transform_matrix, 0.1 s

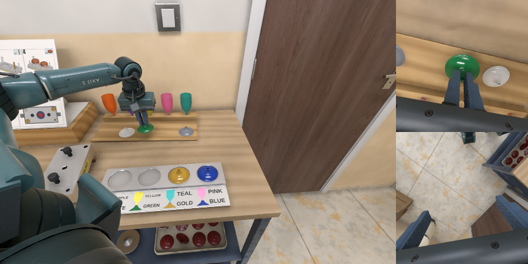R 378 -247 333, 0 0 -100, 0 100 0, 110. L 428 523 80, 12 9 -99, -59 81 0, 8. Base. Head 35 38. Camera 101 49 452, 65 45 -61, 57 -82 0
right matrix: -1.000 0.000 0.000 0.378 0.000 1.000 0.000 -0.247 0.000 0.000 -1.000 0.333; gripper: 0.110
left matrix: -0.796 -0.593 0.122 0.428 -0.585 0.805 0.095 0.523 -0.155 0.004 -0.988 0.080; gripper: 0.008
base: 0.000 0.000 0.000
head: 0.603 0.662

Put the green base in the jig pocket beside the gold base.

left matrix: -0.783 -0.611 0.113 0.396 -0.604 0.791 0.091 0.483 -0.145 0.003 -0.989 0.083; gripper: 0.006
